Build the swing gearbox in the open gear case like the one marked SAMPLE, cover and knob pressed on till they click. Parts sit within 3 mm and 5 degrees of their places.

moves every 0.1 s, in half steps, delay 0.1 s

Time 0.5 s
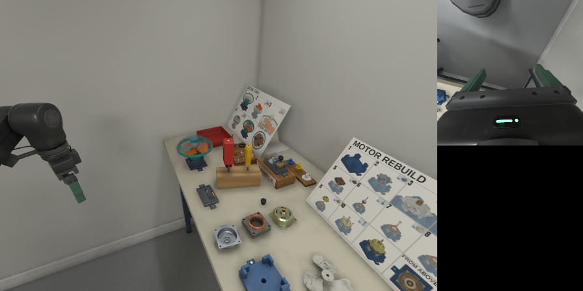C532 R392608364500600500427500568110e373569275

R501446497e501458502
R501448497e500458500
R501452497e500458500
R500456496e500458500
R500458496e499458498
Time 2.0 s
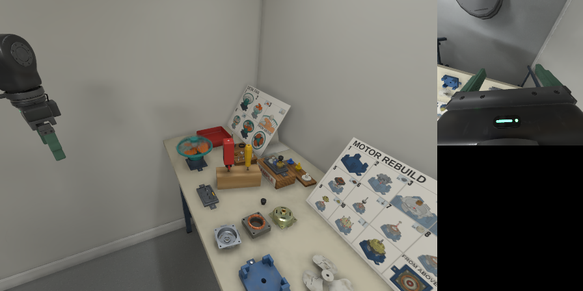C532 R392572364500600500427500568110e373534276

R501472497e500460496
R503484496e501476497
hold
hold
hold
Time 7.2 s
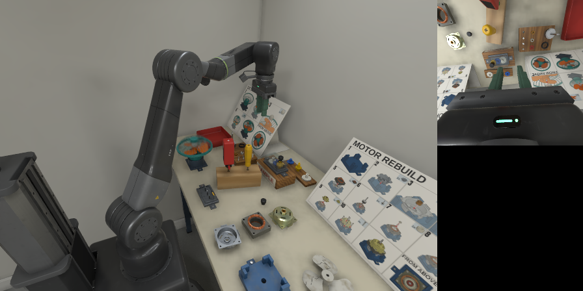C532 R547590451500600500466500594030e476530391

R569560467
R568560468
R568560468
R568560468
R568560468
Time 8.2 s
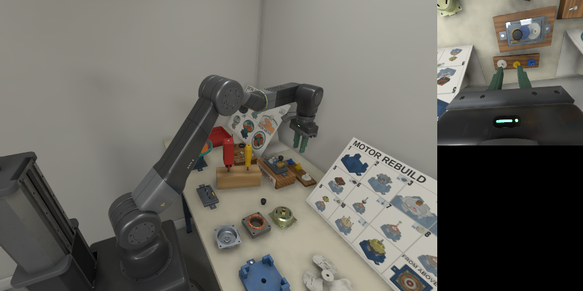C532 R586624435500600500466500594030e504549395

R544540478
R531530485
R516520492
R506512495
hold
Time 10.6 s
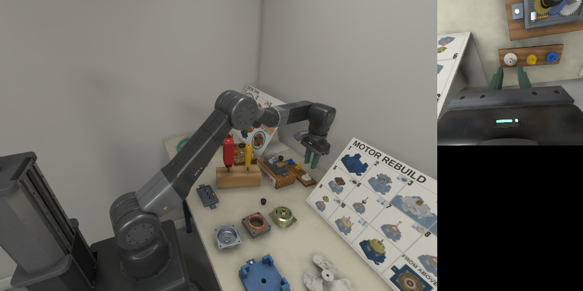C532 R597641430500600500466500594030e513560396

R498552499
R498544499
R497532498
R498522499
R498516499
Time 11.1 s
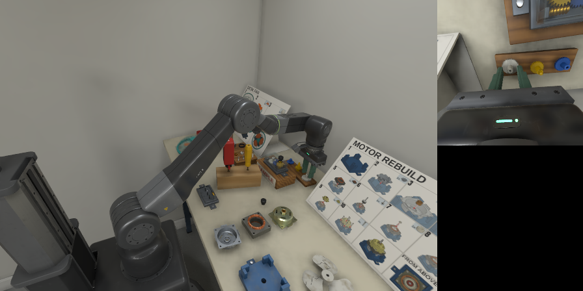C532 R597653430500600500466500594030e515563397

R498508499
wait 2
R498498499500500500470
hold
R498500499
hold
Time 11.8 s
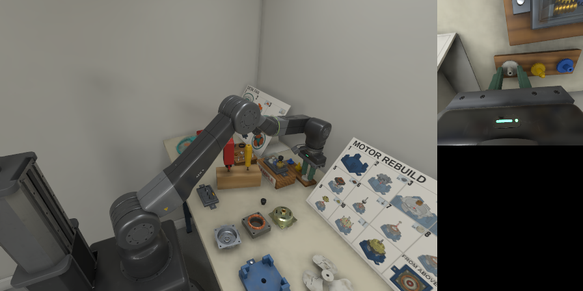C532 R597655430500600500466500594029e516564397

hold
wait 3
R498494499
R498486499
R497474498500502500500
R492462497500504500500
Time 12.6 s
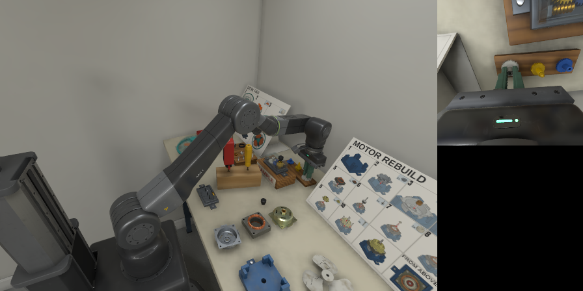C532 R597654430500600500466500594011e516564397

R481448496500508500500
R472434494500512500500
R460424493500518500500
R449420492502526501500
R440420491502530501500
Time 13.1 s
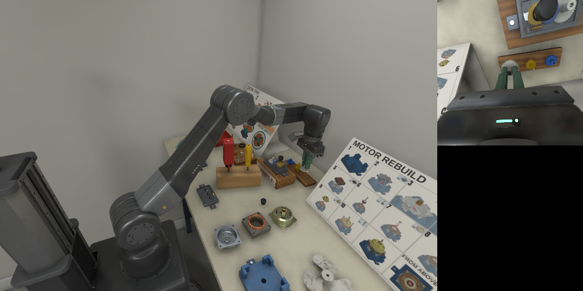C532 R591639429500600500476500597011e509554394

R436426490500532500500
R431434489499536502500
R427442488499540502500
R419448488500546500500
R413452486500550500500
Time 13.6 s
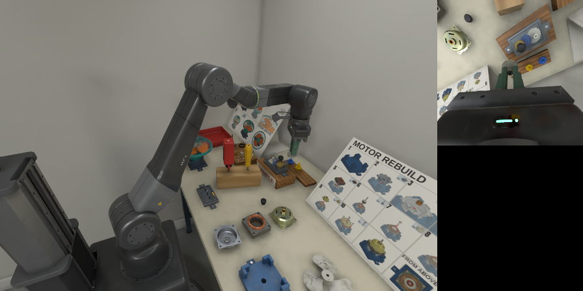C532 R573620426500600500509500600011e492537387

R411452486500552500500
R409452485499552502500
R406452486500550503500
R409454485502550501500
R411456486500550500500
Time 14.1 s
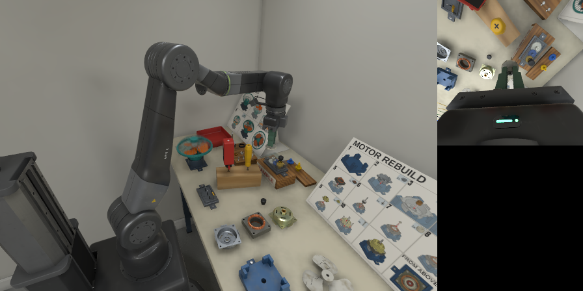C532 R549606422500600500555500583011e472523377

R415460487499548502500
R415470487499546502500
R413480486502544501500
R406490486502536501500
R402498485500526500500
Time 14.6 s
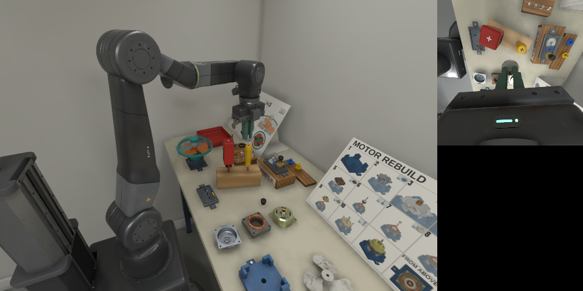C532 R524597419500600500587500550011e453516364

R402512485500514500500
R406528486
R421548486
R436568490
R450584493
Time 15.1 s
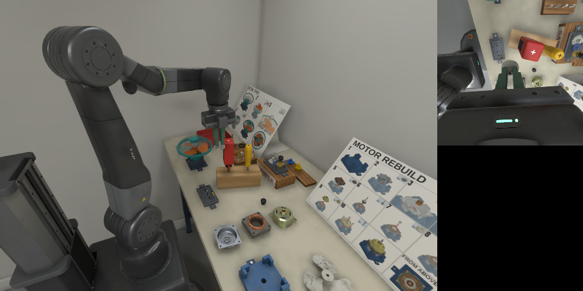C532 R501602415501600500592499539011e440514350

R464592496
R472596494
R474596495
R476590495
R478582496
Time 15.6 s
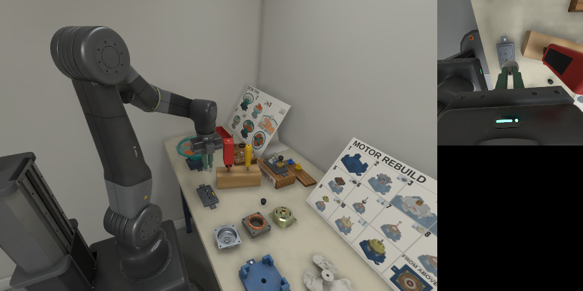C532 R488629413500600500592500539011e443514356

R485564497
R490546497
R494530498
R498516499
R500506497
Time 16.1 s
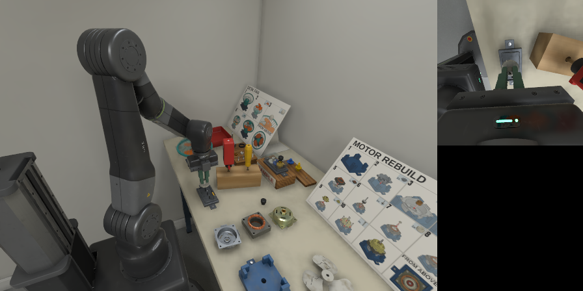C532 R484646413500600500592500539011e447516366

hold
hold
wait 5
R500500500
R502500501
hold
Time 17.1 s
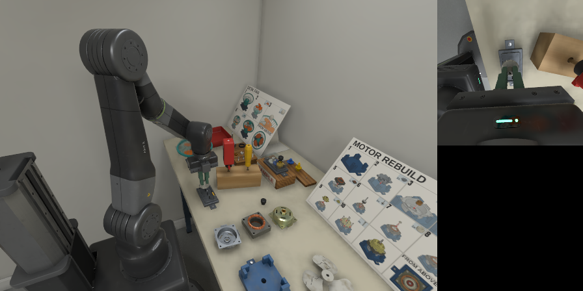C532 R484647413500600500592500539011e447516367

R501500498
hold
hold
R502506501
R503512502
R502516501
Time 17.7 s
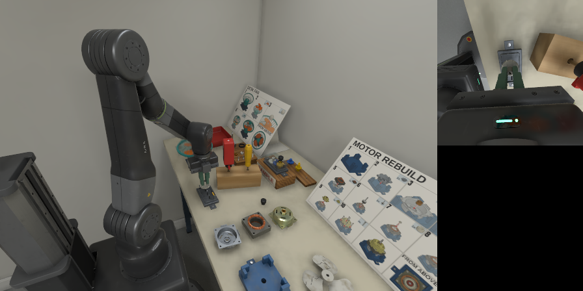C532 R485648413500600500592500539011e448516368

R500518500
R500520500
R500524497
R500524497
R500520497
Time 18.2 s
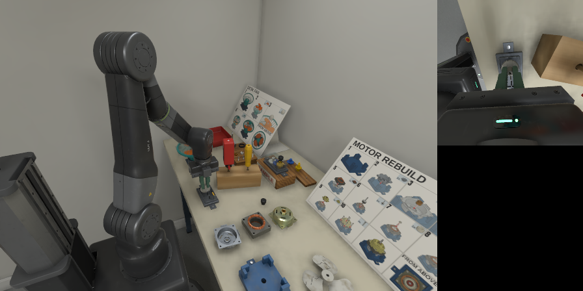C532 R485654413500600500592500539011e450518374

hold
R501502498
hold
hold
R500502497500500500519
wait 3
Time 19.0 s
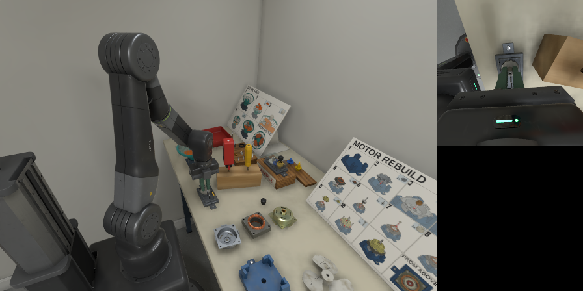C532 R485655413500600500592500539013e451519376

R500500500
hold
R500496500
R501490498
R501480498
R501464498
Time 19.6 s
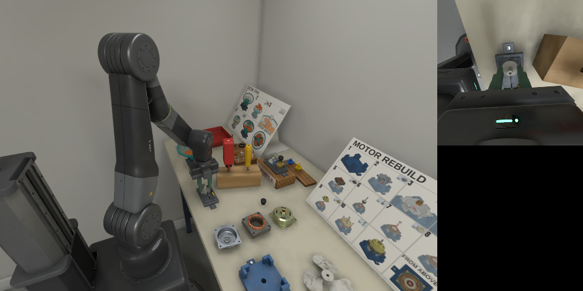C532 R485655413500600500592500539030e451518376

R503446500
R504428501
R506414502
R508404503
R510400503
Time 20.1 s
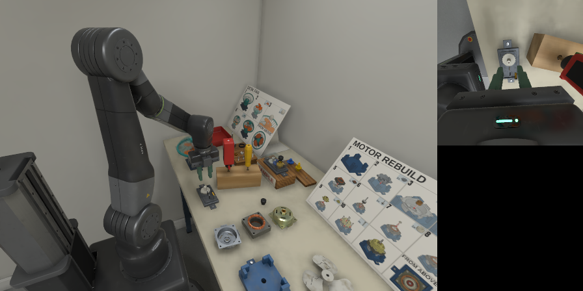C532 R486638414500600500592500539030e445515361

R514400505
R520402507
R527404510
R538410516
R551422522502502501500
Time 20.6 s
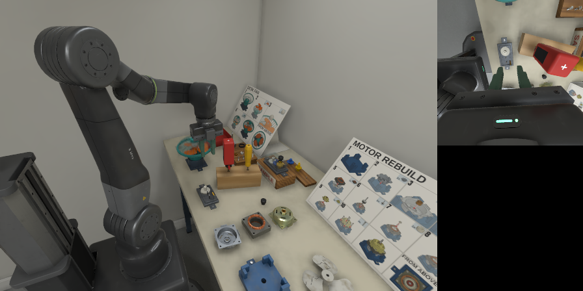C532 R491610416500600501592500539030e439514348

R566442529
R580464534502500501500
R589484538
R595496540502500501500
R595506540503500500500
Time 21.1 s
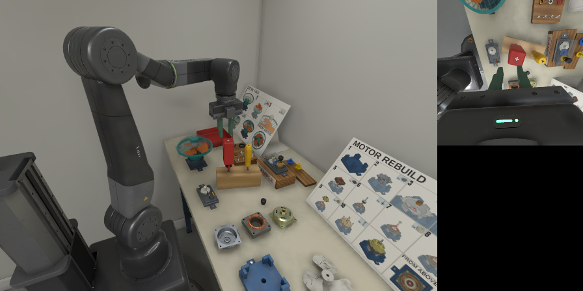C532 R509596424499600502592500539030e447515359

R593514539503500500500
R590522536503500500500
R588530535504500501500
R584538534
R582544533503500500500
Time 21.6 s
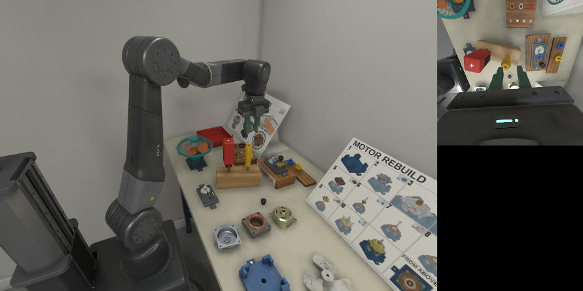C532 R535601435497600505592501539030e465522377

R580548534
R580550534503500500500
R580550534
R580550534503500500500
R578552532506500499500
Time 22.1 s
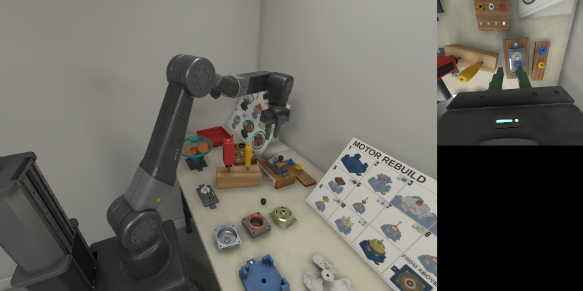C532 R558615445496600506592501539030e485535392

R577554530
R573556529503500500500
R566564529
R553572522503502500500
R541572518
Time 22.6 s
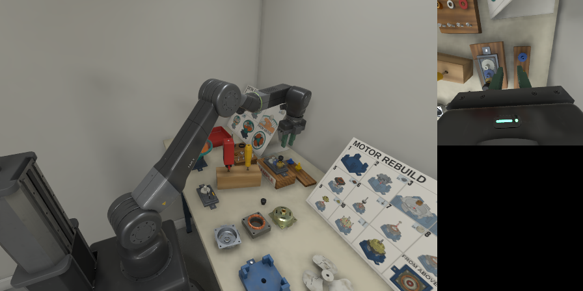C532 R579631455496600508592501539030e503555403

R529564511
R520552507
R510536503
R503520500
R500508497
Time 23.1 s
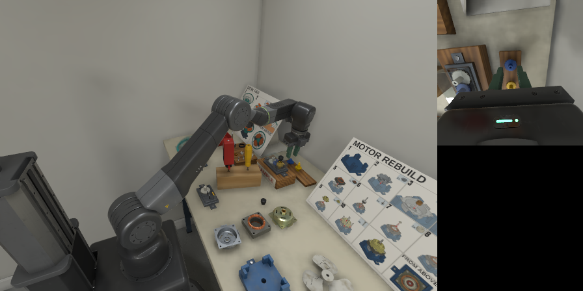C532 R587647458496599509592500538030e511568408

R500502497
hold
R498498499
hold
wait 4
R498496496
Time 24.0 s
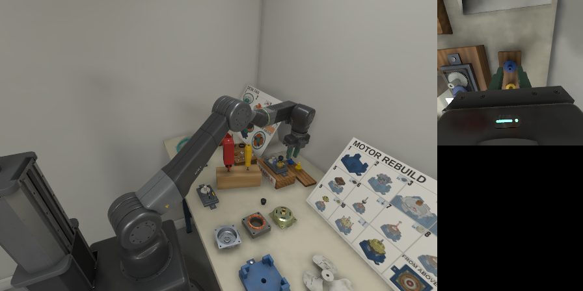C532 R587649458496599509592500538030e511568408

hold
hold
hold
R498508499
R498516499
R497520498
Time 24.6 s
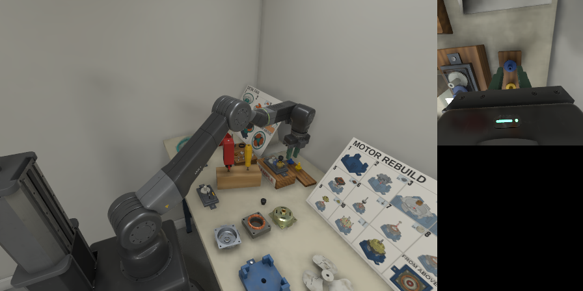C532 R587649458496599509592500538030e511568408

R497516498
R498508499
R500502497
R500500497500500500470
hold
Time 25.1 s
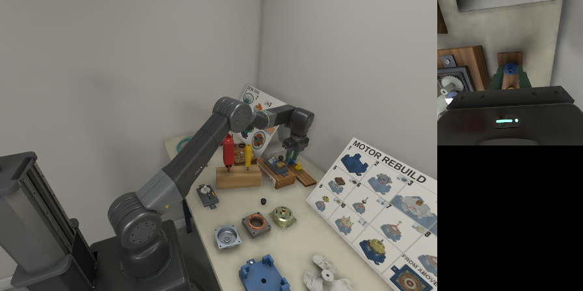C532 R587653458496599509592500538030e511569408

hold
hold
hold
hold
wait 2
R498492499
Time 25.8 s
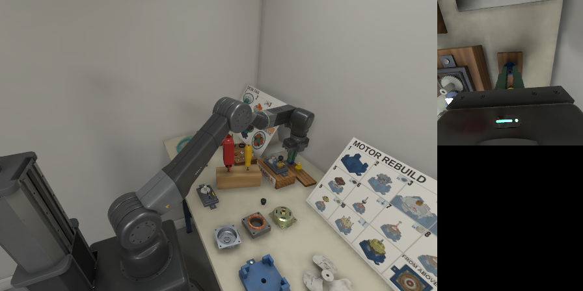C532 R587653458496599509592500538011e511569408

R497486498
R495474496
R492460494
R483442490
R473430485
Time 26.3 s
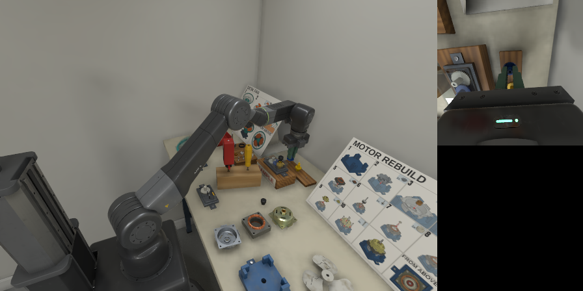C532 R586647457496599509592500538011e510566407

R463418480
R453414476
R444416471
R438422467
R428430462
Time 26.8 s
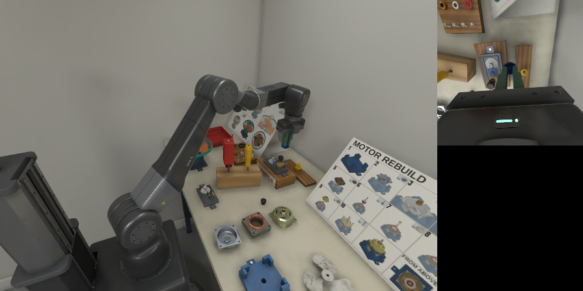C532 R574625451496599510593500538011e499549400

R421438459
R416442458
R416444458
R416446458
R416450456
